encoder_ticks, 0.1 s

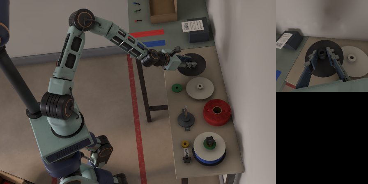R joints -49 59 -49 109 -31 -32 -114, 700 108 904, 77 6 -63, 8 -100 0, 35. Torso joints 374. Camera 123 -928 2346, 15 56 -81, 90 -41 -12
1489,2716,1491,3290,1697,1689,754,35,374

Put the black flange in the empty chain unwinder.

1483,2661,1459,3368,1679,1673,743,0,374
